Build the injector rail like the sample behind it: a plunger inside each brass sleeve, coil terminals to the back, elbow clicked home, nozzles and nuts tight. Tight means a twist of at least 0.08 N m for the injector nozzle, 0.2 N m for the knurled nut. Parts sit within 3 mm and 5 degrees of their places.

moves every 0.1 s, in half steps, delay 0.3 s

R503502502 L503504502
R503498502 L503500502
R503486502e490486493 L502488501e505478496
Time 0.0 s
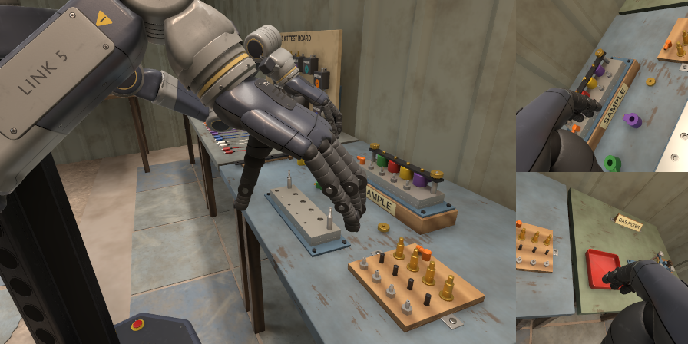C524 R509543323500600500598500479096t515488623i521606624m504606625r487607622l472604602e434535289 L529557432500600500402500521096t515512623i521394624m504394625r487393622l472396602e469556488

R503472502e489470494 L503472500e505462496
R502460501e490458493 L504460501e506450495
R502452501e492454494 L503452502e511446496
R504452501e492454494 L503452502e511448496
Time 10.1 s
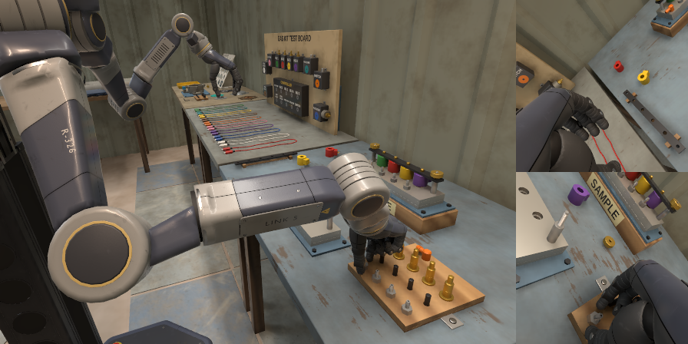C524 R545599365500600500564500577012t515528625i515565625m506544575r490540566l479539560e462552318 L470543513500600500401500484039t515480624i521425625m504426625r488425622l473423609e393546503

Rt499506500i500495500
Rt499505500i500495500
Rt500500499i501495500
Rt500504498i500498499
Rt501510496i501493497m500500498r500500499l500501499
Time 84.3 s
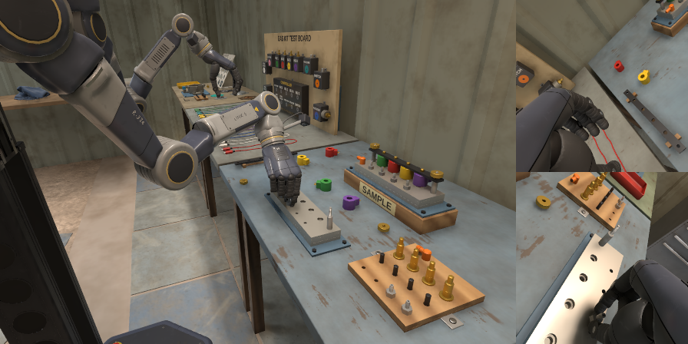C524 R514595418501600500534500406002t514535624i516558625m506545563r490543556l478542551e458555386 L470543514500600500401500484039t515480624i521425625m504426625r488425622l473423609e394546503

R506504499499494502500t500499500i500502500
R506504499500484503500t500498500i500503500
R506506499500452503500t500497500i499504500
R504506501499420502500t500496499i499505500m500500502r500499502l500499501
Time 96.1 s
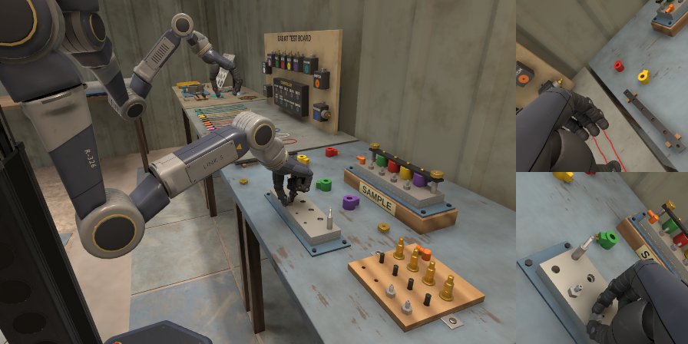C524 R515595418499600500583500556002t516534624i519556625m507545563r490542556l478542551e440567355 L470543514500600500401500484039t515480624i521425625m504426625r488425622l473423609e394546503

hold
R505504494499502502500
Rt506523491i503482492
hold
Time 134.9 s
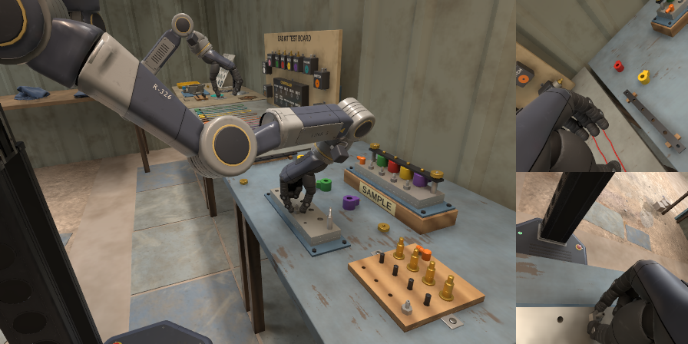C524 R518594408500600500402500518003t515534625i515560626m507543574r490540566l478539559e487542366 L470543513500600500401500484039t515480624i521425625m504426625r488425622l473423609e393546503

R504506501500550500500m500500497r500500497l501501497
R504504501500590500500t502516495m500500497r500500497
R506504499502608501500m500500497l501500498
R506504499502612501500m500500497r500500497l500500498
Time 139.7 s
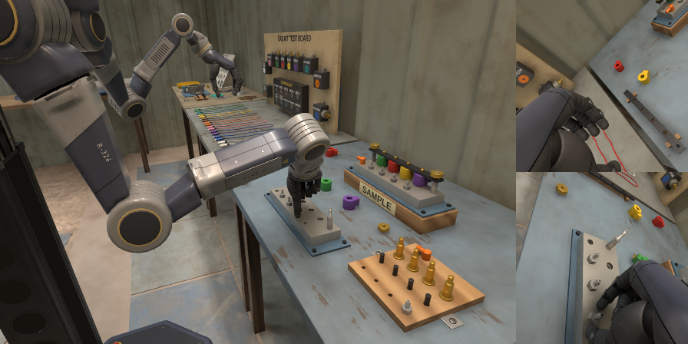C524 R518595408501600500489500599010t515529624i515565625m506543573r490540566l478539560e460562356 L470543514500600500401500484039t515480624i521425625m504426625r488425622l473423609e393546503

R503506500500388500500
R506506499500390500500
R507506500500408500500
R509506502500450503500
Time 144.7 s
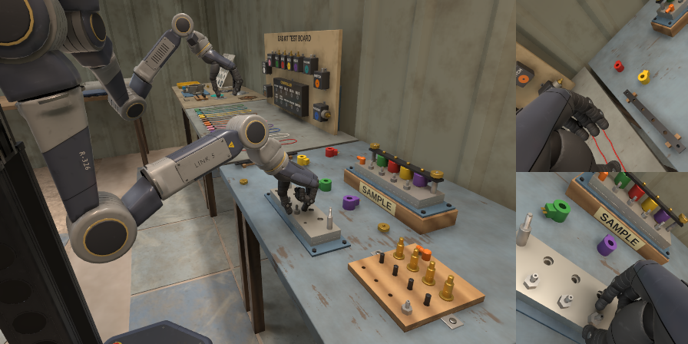C524 R519595408500600500595500532012t518527624i516565625m507543569r490540560l478541554e438567353 L470543514500600500401500484039t515480624i521425625m504426625r488425622l473423609e393546503

Rm499500502r500500502
Rr500500502
Rr500500502l501500501
Rr500500502
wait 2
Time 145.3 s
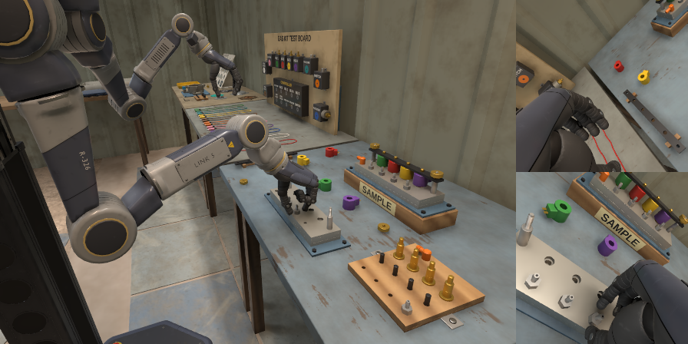C524 R518595408500600500595500532012t516528624i515566625m506543574r490540565l479539559e438567353 L470543514500600500401500484039t515480624i521425625m504426625r488425622l473423609e394546503

R503504500500468500500t499502500i500498500
R503504500500436500500t500507499i501493499m500500499r500500499l500500499
R504506498500424500500t501511497i502489497m501500497r500500497l500500497
R503506500500422500500t500499500i500501500m500500501r500500501l500499500
R504504501500422500500l500500501
R504502501500426500500t499495501i499506501r500500502
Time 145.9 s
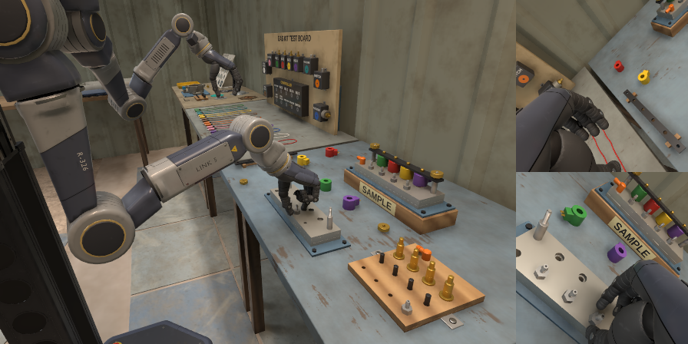C524 R518595408500600500581500559007t515531624i516562625m506543573r490540565l479539559e439567353 L470543514500600500401500484039t515480624i521425625m504426625r488425622l473423609e394546503

R503504500500454500500t499498501i499503501
R504504498500484500500i499501500
hold
Ri500499500
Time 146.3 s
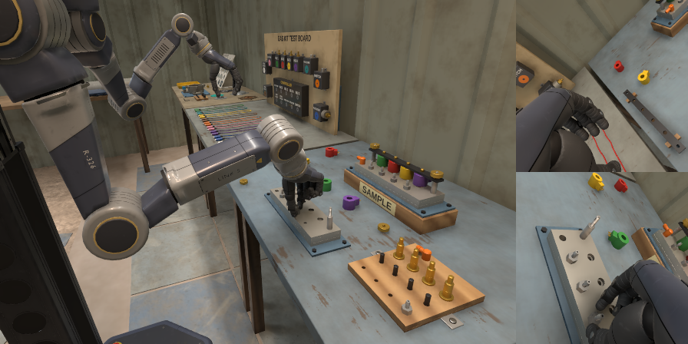C524 R518595408500600500538500592011t515529624i516565625m506543575r490540566l479539559e447566355 L470543514500600500401500484039t515480624i521425625m504426625r488425622l473423609e394546503

Rt500506499i500496500
Rt500507499i500495500
Ri500494500
Rt500502500i501495500
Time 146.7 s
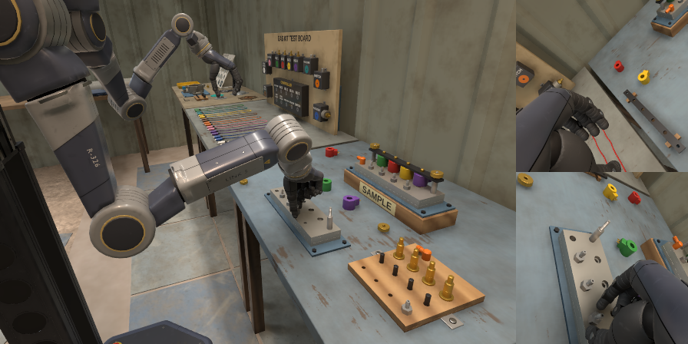C524 R518595408500600500536500593011t515528625i515565625m506543575r490540566l479539559e448566355 L470543513500600500401500484039t515480624i521425625m504426625r488425622l473423609e393546503

Rt500499500i501494500
Rt500501500i500498500
Rt501510497i501491497m500500498r500500499l500500499
R503506500t502519494i503484493m500500497r500500497l500500497
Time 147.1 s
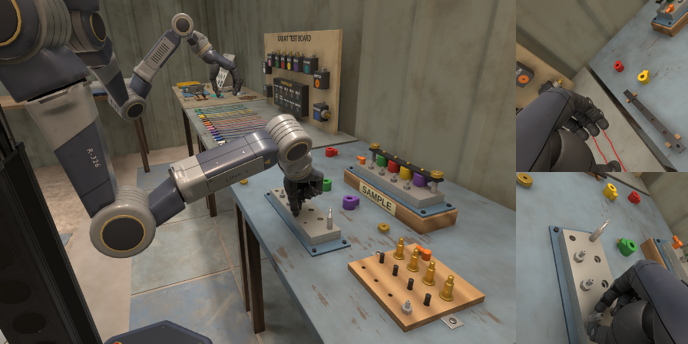C524 R518595408500600500536500593004t515533625i516559626m506543575r490540566l479539559e448566355 L470543513500600500401500484039t515480624i521425625m504426625r488425622l473423609e393546503

R503506500500504500500t503524491i504478490
R503506500500524500500m500500497r500500497l501500497
R503506500502546501500m500500497r500500497l501501498
R503504500502558501500t503523491m500500497l501501498
R504504498500560500500t505523491m500500497r500500497l500500498
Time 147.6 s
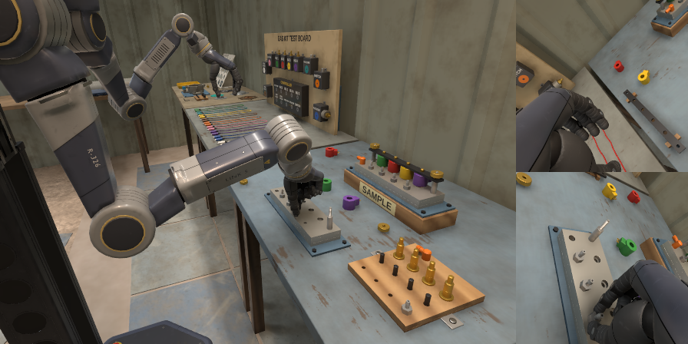C524 R518595408501600500539500592001t515534624i518557625m506543572r491540563l479539557e446566354 L470543513500600500401500484039t515480624i521425625m504426625r488425622l473423609e393546503

R505504496500560500500m500500497r499500497l500500498
R504504498500556500500
R504504498500536500500t508522491m501500497r500501497l500501498
hold
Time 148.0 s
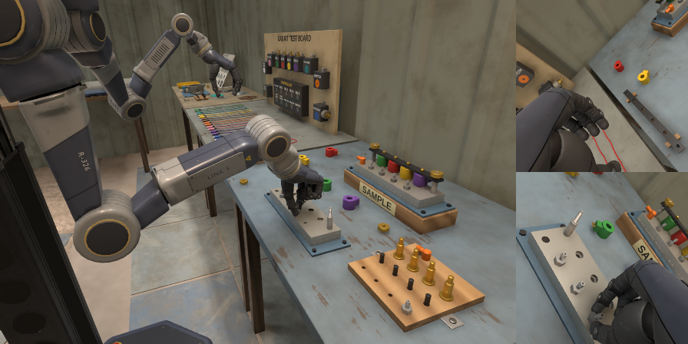C524 R518595408500600500574500568000t512535624i520557625m506543568r491540560l479540554e439567353 L470543514500600500401500484039t515480624i521425625m504426625r488425622l473423609e393546503

hold
Rm500501498r499501499l500501499
R504504501500504500500
R504504501500520500500t508522491i500478490r499501499l500501499
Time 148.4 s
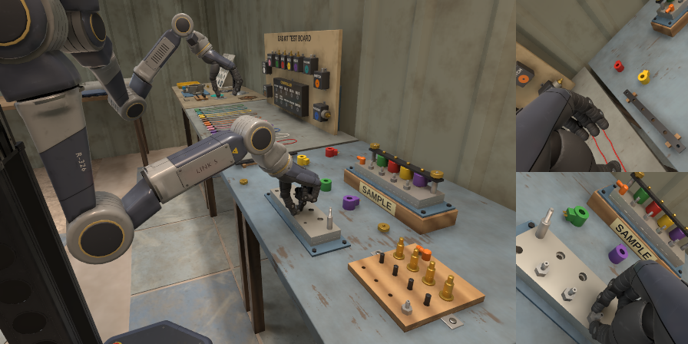C524 R518595407500600500587500550000t514535624i520557625m507543565r490541557l479541552e438567353 L470543514500600500401500484039t515480624i521425625m504426625r488425622l473423609e394546503

R503504500500536500500
R503504500500544500500
R503504500500542500500t509522491m500501499r500502499
R504504501500526500500
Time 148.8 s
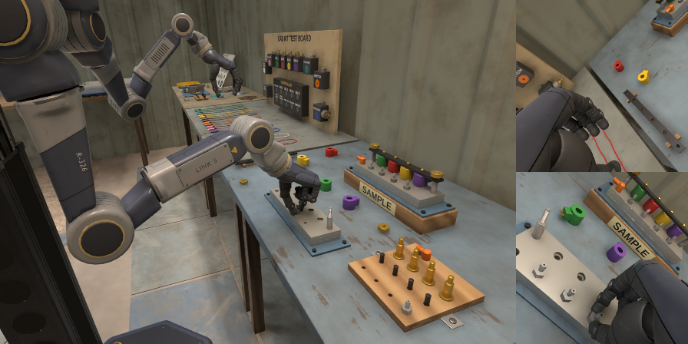C524 R518595407500600500591500541001t514535624i520557625m507544563r490542556l478542551e438567353 L470543513500600500401500484039t515480624i521425625m504426625r488425622l473423609e394546503

R504504501500510500500
hold
R503504502
Rt505518494i499482492
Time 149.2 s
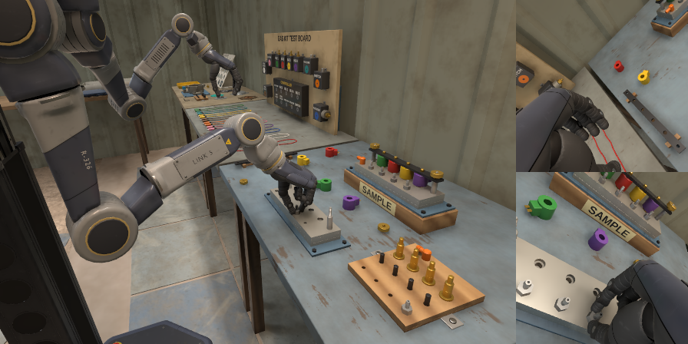C524 R518595407501600500598499518002t516534624i520556625m507545563r490543555l478542551e439567354 L470543513500600500401500484039t515480624i521425625m504426625r488425622l473423609e394546503

R503504502500496503500t502506498i499494498
R502504504t500499500i501501500
R503504502500494500500t500498500i503502500
R502504504500490500500t500497500i502503500
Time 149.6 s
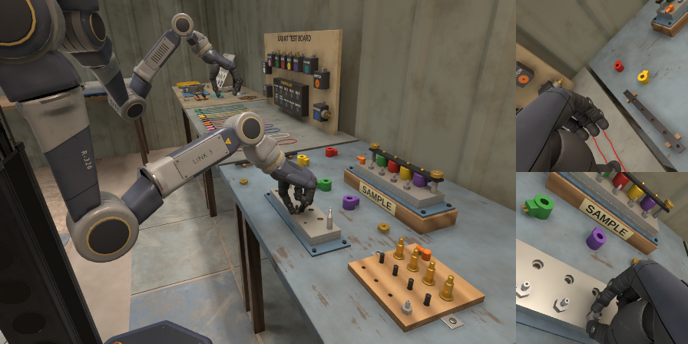C524 R518595407501600500598499517002t517534624i519557625m507545562r490543555l478542551e439567354 L470543513500600500401500484039t515480624i521425625m504426625r488425622l473423609e394546503

R502504501500490500500t500497500i500504500
R502504501500492500500t499496500i497506500m500499505r500498504l500498504
R503506500500494500500t499498500m500498507l500499503
Ri497504500m500499508r500498507l501498506
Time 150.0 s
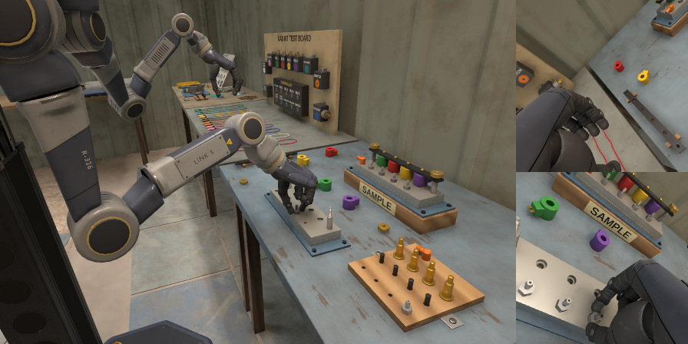C524 R518595408500600500597500523007t517531624i521560626m507545562r490543555l478542551e439567354 L470543514500600500401500484039t515480624i521425625m504426625r488425622l473423609e394546503

Ri497502500m500499507l500500503
Rr500500502l500500503
R503504500502494501500t500501500i498500500m499500503r500499504l501499503
R503504500499462502500t499501500i498499500r500500502l500500502
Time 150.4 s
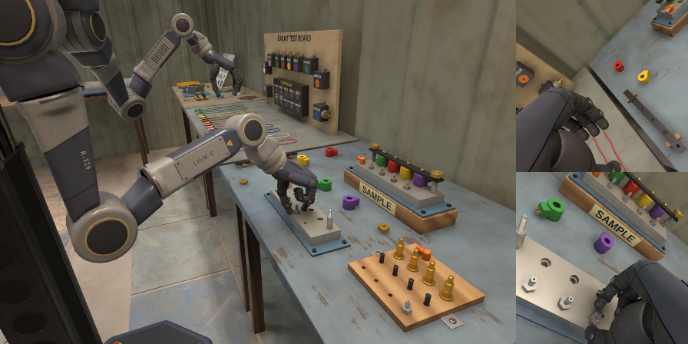C524 R518595408501600500597499526011t516528624i518565625m507544570r490541561l478540555e438567354 L470543514500600500401500484039t515480624i521425625m504426625r488425622l473423609e393546503

R503504500499428502500r500500502
R504506501500412500500m500500501r500500501l500500501
R504506501500408500500
R503506500500408500500
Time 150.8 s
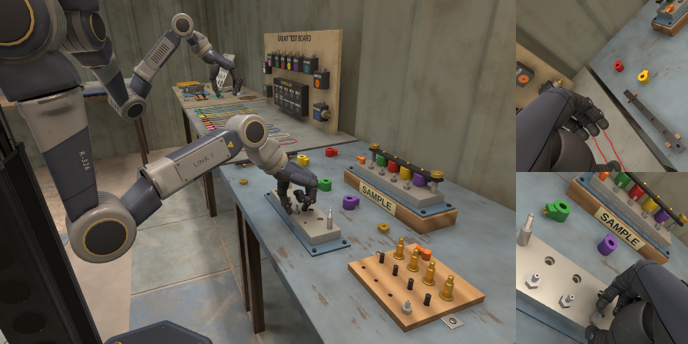C524 R518595408500600499590500544011t515529624i515566626m506543574r490540565l478540559e438567353 L470543514500600500401500484039t515480624i521425625m504426625r488425622l473423609e394546503

R502506501502414501500
R503504500502446501500
Re497502490
hold
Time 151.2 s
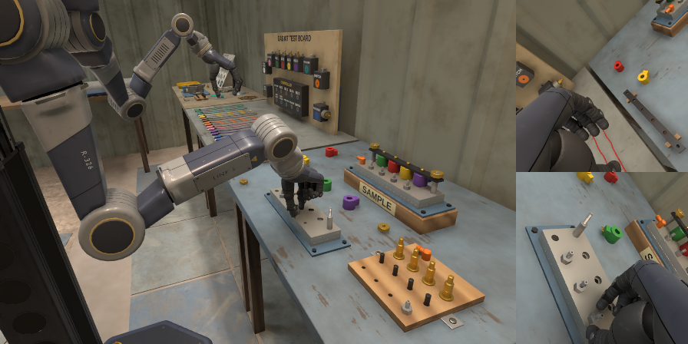C524 R518595408500600500543500591010t515529624i515565626m506543574r490540566l478539559e448566355 L470543513500600500401500484039t515480624i521425625m504426625r488425622l473423609e394546503

R503504500500500500500
Rt500504500i500495500
Ri501494500
Rt500504500i501494500
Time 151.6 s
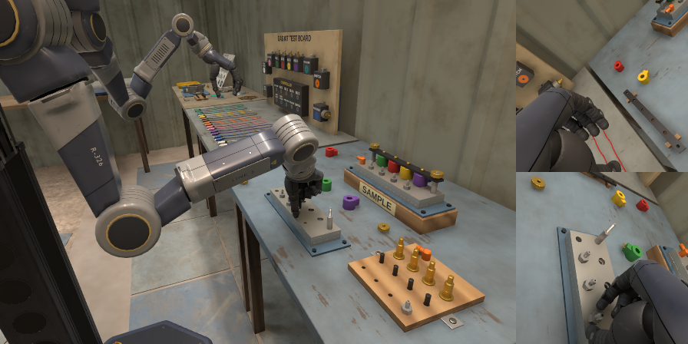C524 R518595408500600500528500596010t515529624i515565626m506543574r490540566l478539559e450565354 L470543513500600500401500484039t515480624i521425625m504426625r488425622l473423609e393546503

Rt500504500i501493500
Rt500499500i501494500
Rt500501500i500497499
Rt501510497i502490496m500500498r500500499l501500499
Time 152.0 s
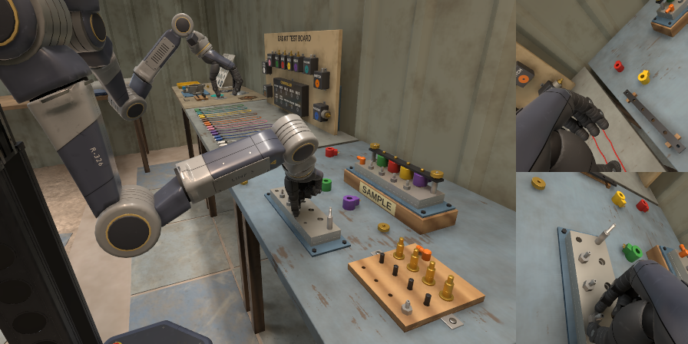C524 R518595408500600500527500596004t515532624i516560626m506543574r490540566l478539559e450565354 L470543514500600500401500484039t515480624i521425625m504426625r488425622l473423609e394546503

Rt502519493i503482492m500500497r500500497l501500497
R503506500500504500500t502523491i504478490
R503506500500526500500m500500497r500500497
R504506498500548500500t502522492i504478490m500500497r500500497l501500498
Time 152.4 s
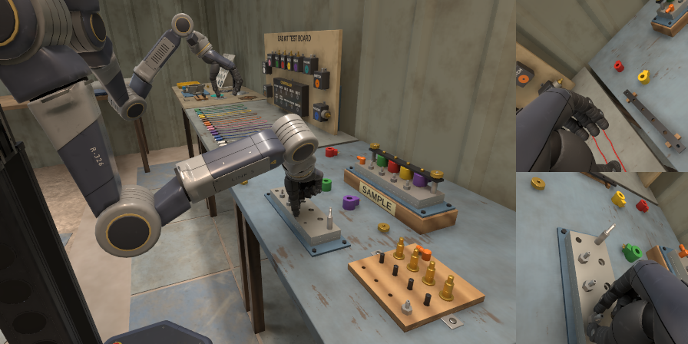C524 R518595408500600500528500596003t515533624i516557626m506543574r490540565l479539559e450565354 L470543514500600500401500484039t515480624i521425625m504426625r488425622l473423609e394546503

R505504496500558500500t503522492m500500497l501501498
R507504498500560500500t505522492m500500497r500500497l501501498
R505506496500560500500m500500497r500501497l500500498
R505504496500556500500
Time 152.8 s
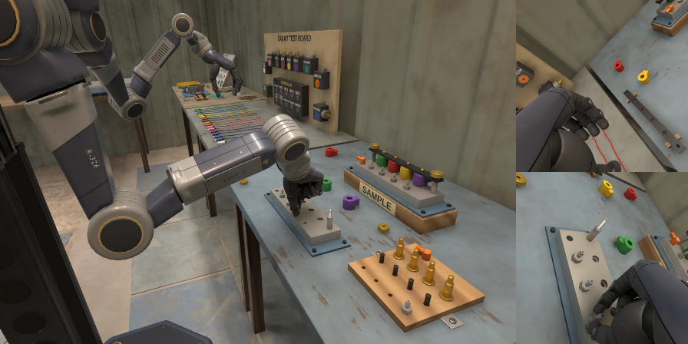C524 R518595408500600500550500587001t513534624i517557625m506544570r490540561l479539556e444566354 L470543514500600500401500484039t515480624i521425625m504426625r488425622l473423609e394546503

R505504496500534500500m500500497r500501497l500500498
R504504498500512500500
Rm500500497l500501498
hold
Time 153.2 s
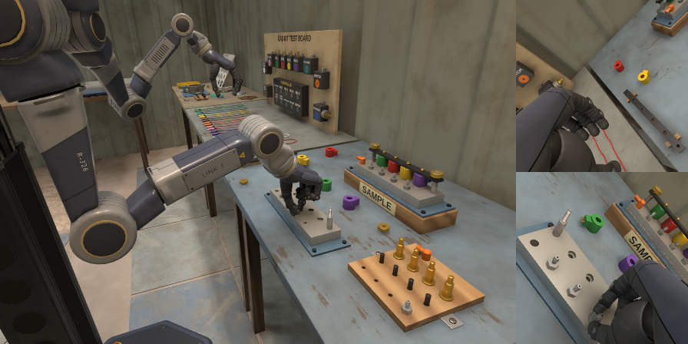C524 R518595408500600500580500559001t514534624i517557625m506544567r490541558l479540553e439567353 L470543514500600500401500484039t515480624i521425625m504426625r488425622l473423609e394546503

R504504498500502500500m500501498r499501499l500501499
R504504498500518500500
R504504498500536500500
R504504498500544500500
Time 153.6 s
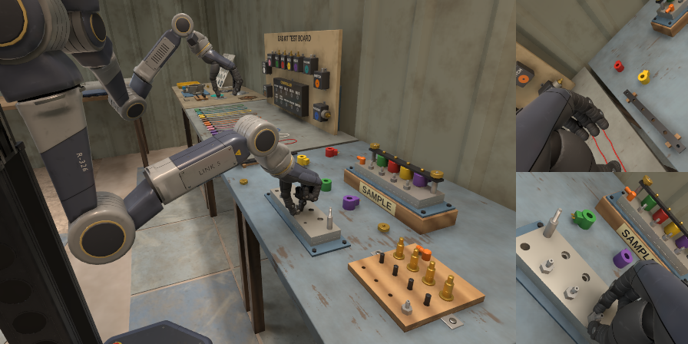C524 R518595408500600500582500557001t515534624i517557625m506544564r490541557l478541551e439567353 L470543514500600500401500484039t515480624i521425625m504426625r488425622l473423609e394546503

R504504498500544500500
R504504498500528500500
hold
hold
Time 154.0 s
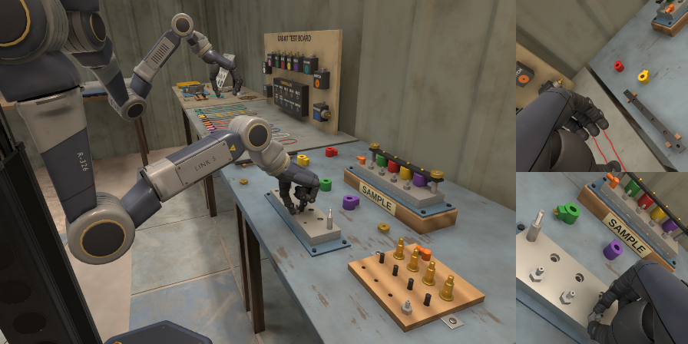C524 R518595408500600500594500534002t515534624i517557625m506545563r490542556l478541551e438567353 L470543514500600500401500484039t515480624i521425625m504426625r488425622l473423609e394546503

R504504498499518502500t505523491r500501500
R502504497499538502500
R502506497500546500500
R502506497500544500500
